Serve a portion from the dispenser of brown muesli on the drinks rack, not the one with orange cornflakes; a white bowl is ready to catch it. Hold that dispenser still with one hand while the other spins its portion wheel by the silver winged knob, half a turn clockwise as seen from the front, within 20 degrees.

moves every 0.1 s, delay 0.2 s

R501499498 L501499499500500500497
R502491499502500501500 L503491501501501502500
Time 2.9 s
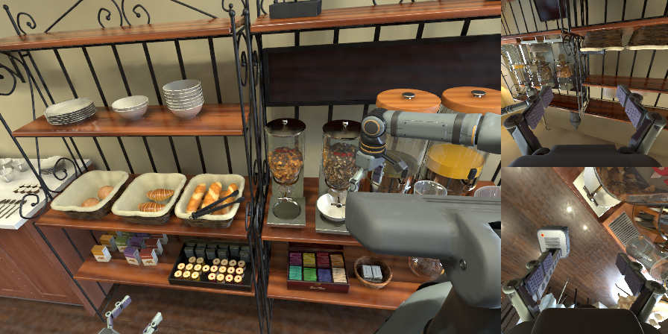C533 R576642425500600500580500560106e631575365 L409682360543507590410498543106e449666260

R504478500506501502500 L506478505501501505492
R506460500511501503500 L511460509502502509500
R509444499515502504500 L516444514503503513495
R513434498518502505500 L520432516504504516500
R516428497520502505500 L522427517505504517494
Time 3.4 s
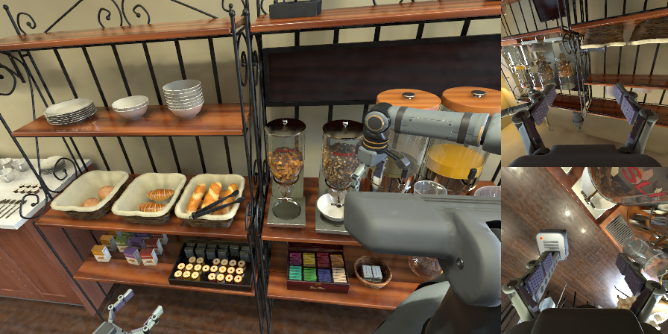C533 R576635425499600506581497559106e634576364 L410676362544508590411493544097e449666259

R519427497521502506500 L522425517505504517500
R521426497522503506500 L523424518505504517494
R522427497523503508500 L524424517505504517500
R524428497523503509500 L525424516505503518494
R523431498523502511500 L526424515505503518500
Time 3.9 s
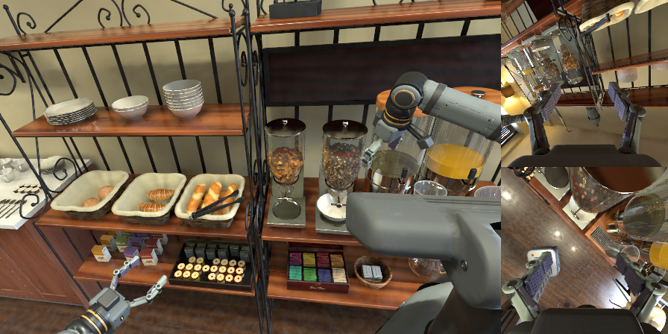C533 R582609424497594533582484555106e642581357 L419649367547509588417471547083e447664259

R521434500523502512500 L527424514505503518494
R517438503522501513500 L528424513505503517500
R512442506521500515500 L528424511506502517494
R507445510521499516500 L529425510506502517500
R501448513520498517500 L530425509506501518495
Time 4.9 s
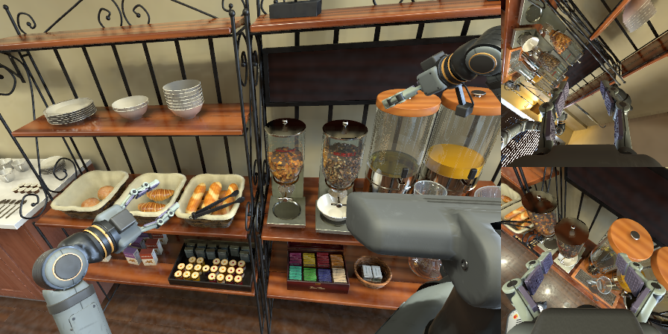C533 R590566429475557578588480543106e648596357 L441594373547511588440431541057e442652280

R478458524516496521500e477519524 L536427501507499517495
R476458522516497521500e479517520 L537427499507499517500
R476458519516497522500e477516520 L538427498507498517496
R478458515516498521500e473517521 L537431496507498516500
R481460511515500520500 L535436496507498514500
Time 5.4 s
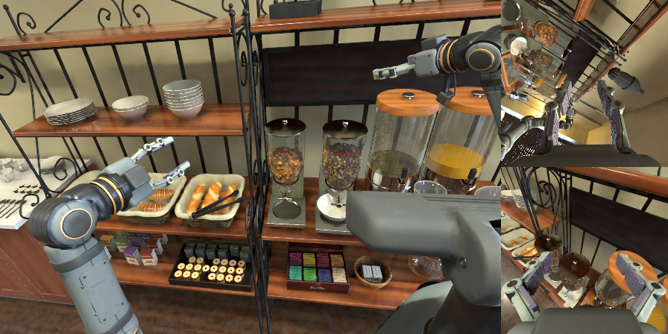C533 R584552439461530587589490544106e642604367 L454567373544510589456416531046e443638296

R486464507513501517500 L530446496506498512500
R490469503510502514500 L525456496505499509500
R494477500507502510500 L518469496504499507500
R497485498 L511481496503500504497
R498492497503501503500 L505491497
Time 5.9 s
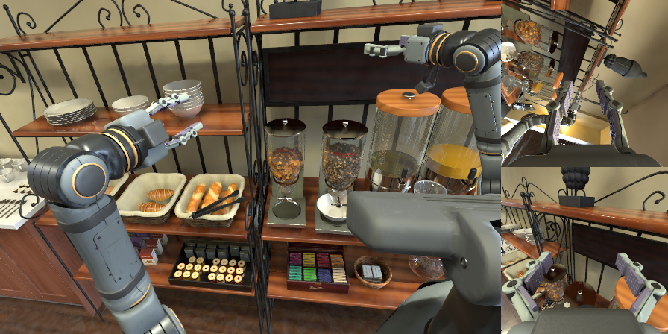C533 R579539444458505590590499543106e633609375 L466546371541508591469408522043e448622308

hold
L500499498500500500500
hold
hold
hold
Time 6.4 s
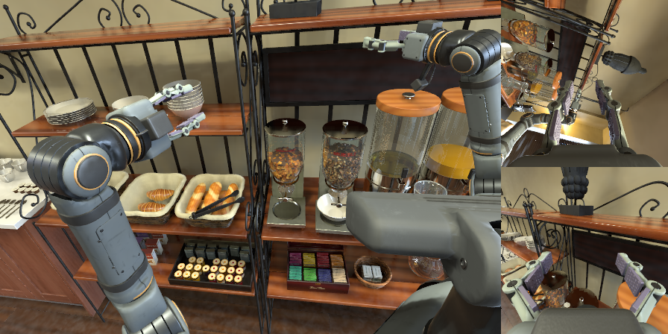C533 R579536444458500591591500542106e631610378 L467542370540507591471406520040e449619310

hold
L500499497
R501498497 L500499496
R501498496 L500498495
hold
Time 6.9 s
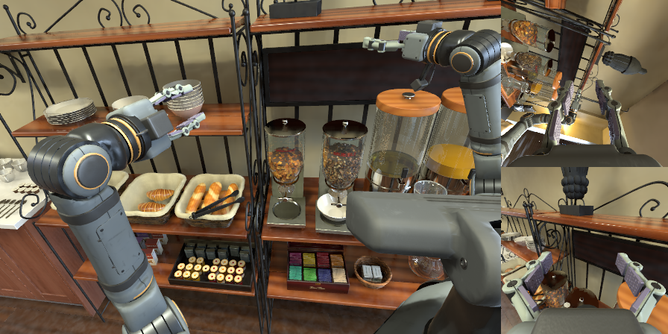C533 R579536444458500591591500542106e631610377 L467542370540507591471406520040e449618310

hold
hold
hold
R500499497
R500500497e496503502 L500500498
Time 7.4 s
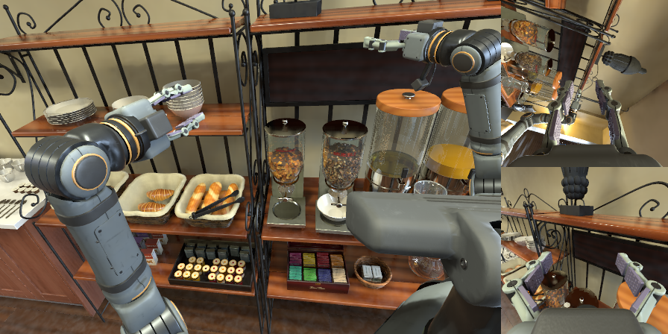C533 R579536444458500591591500542106e631610378 L467542370540507591471406520040e449618309

R500503497e496505502 L500503498
R500507497e496509502 L500507497e500509500
R500511498e497514501 L500512497e500514500
R501516498e497518501 L500517498e500518500
R501521498e498523501 L500521498e501523501
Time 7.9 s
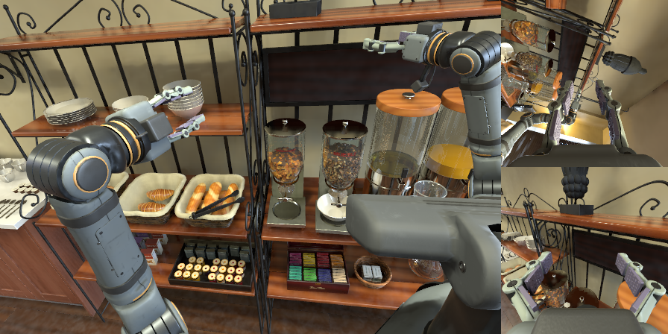C533 R579537444458500591591500542106e631611378 L467543370540507591471406520040e449619309

R501526498e498528501 L500525498e501527501
R501530498e502530499 L500529498e501531501
R500534497e512529493 L500533498e501535500
R500538497e532520480 L500538498e501539499
R501537497e529520481 L500537497e501539499
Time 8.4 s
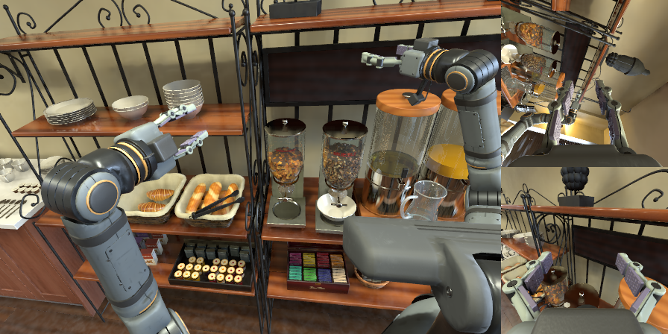C533 R579546444458500591591500542106e631619378 L467552370540507591471406520040e449627309

R501534497e514526491 L501534497e501536500
R501532496e508527494 L501532497e501534500
R500531498e500532500 L500531498e501532501
R500532499e503530498 L499532499e501532501
R500531498e501531500 L500531498e500532500
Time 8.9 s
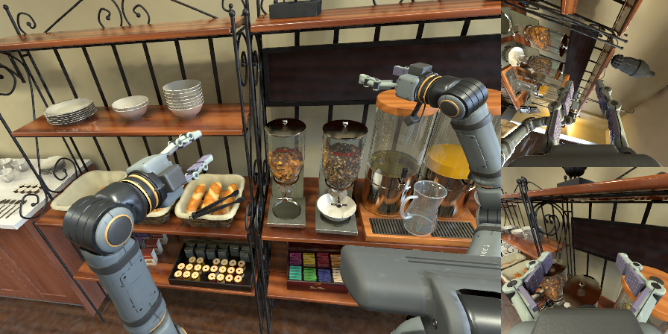C533 R579559444459500591591500541106e637628372 L467566369540507591471406520040e449641309

R501530497e495534504 L500530498e500531500
R501530497e497533503 L501530497e500531500
R501529497e492536506 L500529497e500531501
R500531498e500531500 L500530498e501532501
R500530498e496533503 L500530498e500531501
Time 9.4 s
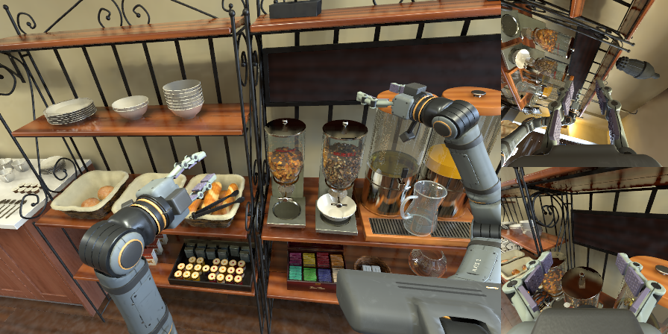C533 R579571444458500591591500542106e638640371 L467577369540507591471406520040e449653309

R500530498e496533503 L500529498e501531501
R501531497e503529498 L500530498e501532500
R501530498e496534503 L500530498e500531501
R501532498e504530497 L500532498e501533500
R500530498e493535505 L500531498e500532501
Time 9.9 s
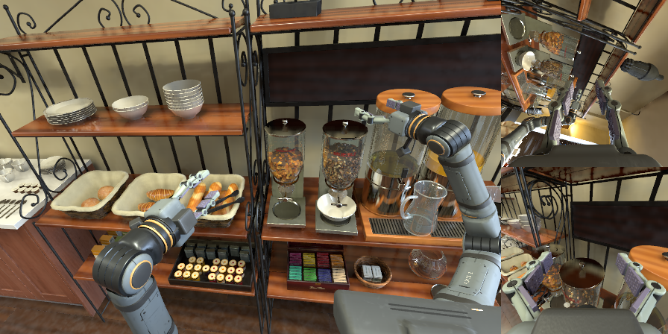C533 R579583444458500591591500542106e637652372 L467589369540507591471406520040e449664309

R500530498e494534504 L500530498e500531501
R500530497e499531501 L500530498e500531500
R500530498e498532502 L500529498e500531501
R501531498e504529497 L500530498e500532500
R501531498e504529497 L501531498e500533500
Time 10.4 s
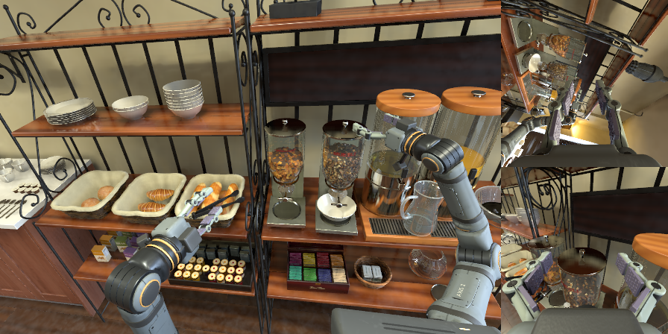C533 R579594444458500591591500542106e637664372 L467601370540507591471406520040e449676309

R501530498e496533503 L500530498e500532501
R500530498e496534503 L500530498e500532500
R500530498e495534504 L500530498e500531500
R500530498e495534503 L500530498e500531500
R500531498e501531499 L500531498e500532500
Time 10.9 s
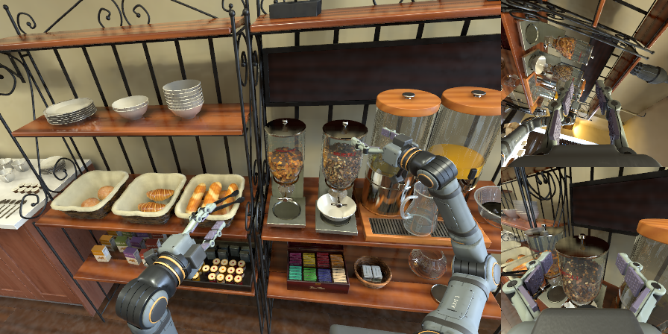C533 R579606444458500591591500542106e637675372 L467612369540507591471406520040e449687309

R501530497e496533503 L500530498e500531501
R500531498e502531499 L500531498e500532500
R500531498e499531500 L500530498e500532500
R500531498e500531500 L500530498e500532500
R500531498e500532500 L500531498e501532500
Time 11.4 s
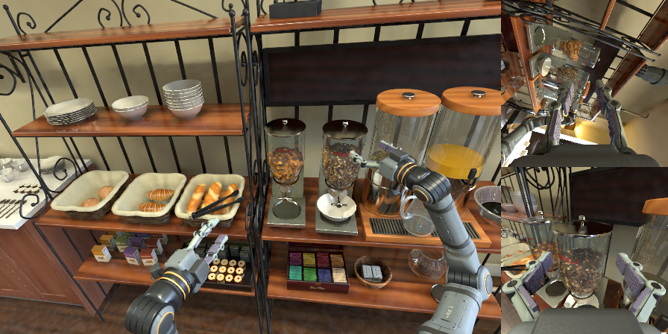C533 R579617444458500591591500542106e637687372 L467624369540507591471406520040e449699309

R501531498e500532500 L500531498e501532500
R501529498e490537507 L500530498e501531501
R501527498e478541514 L500527498e500529501
R500523498e467542520 L500523498e500525502
R500519498e473533516 L500519499e500520501
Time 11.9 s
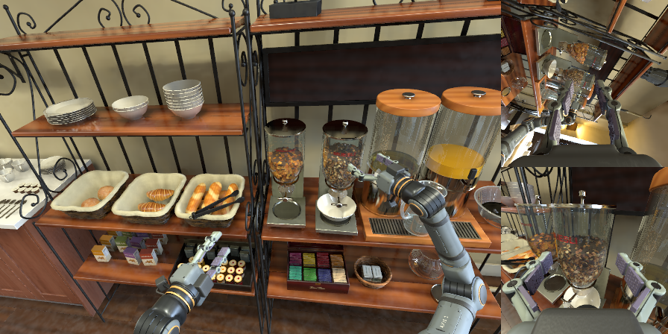C533 R579629444458500591591500542106e637698372 L467635369540507591471406520040e449710309

R500514498e483523510 L500514499
R500509498e492513504 L500509498
Re497506502
hold
L500501498
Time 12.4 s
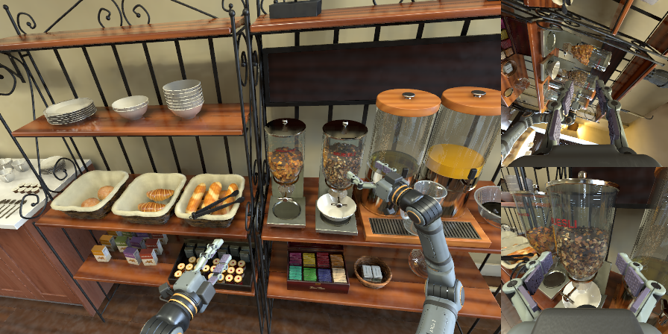C533 R579635444458500591591500542106e630710378 L467642369540507591471406520040e449717310

hold
hold
hold
R500500498
R500504498e498506501 L500505498e501506501
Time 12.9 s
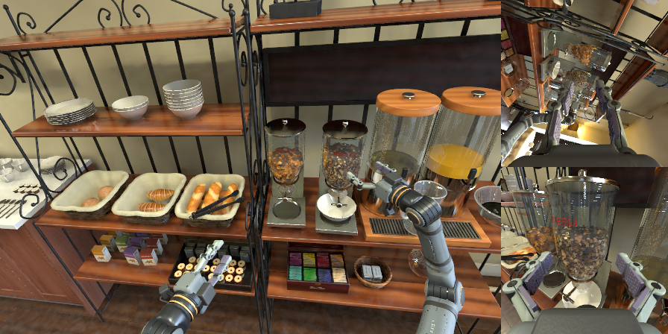C533 R579636444458500591591500542106e630710378 L467642369540507591471406520040e449718309

R500511498e497513501 L500512498e501513501
R500520498e496522502 L500521498e501522501
R500528499e507526496 L500529499e501530500
R500536499e532518480 L500535499e501537500
R501535498e526522484 L500535499e501537500
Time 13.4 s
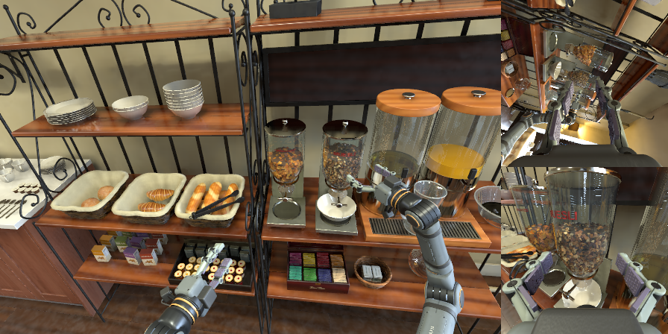C533 R579639444458500591591500542106e631713378 L467646369540507591471406520040e449721309

R501533497e517525490 L501533498e501535500
R500531497e511526492 L500532498e500533500
R499531498e507527495 L499531498e500532500
R500531499e504528497 L499531499e500532500
R501529498e494534504 L501528498e500530500
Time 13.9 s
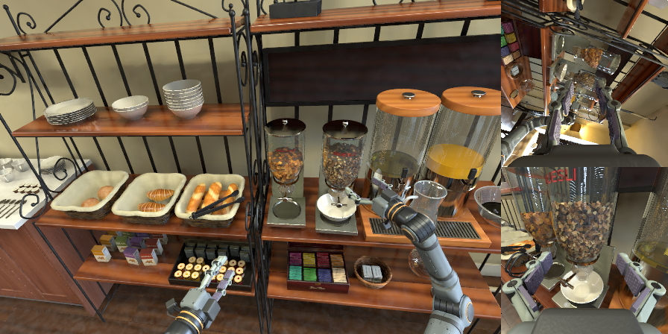C533 R579652444458500591591500542106e637722372 L467659369540507591471406520040e449734309

R501530498e498532502 L501530498e501531501
R500530498e498533502 L500530499e501532501
R500530499e497533502 L500530499e500532500
R500527498e485538510 L500527498e500529501
R501522498e466542521 L500522498e500524501
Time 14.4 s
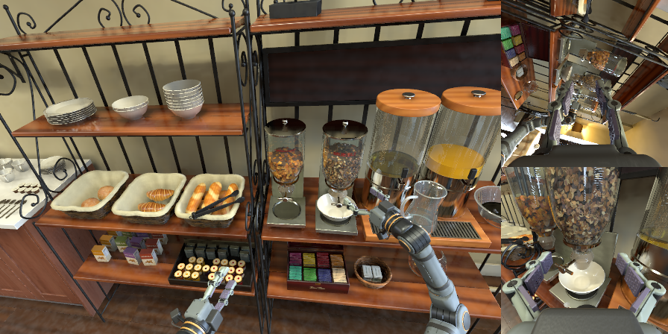C533 R579664444458500591591500542106e637733372 L467670369540507591471406520040e449745309

R500515498e469532519 L500515498
hold
hold
hold
hold
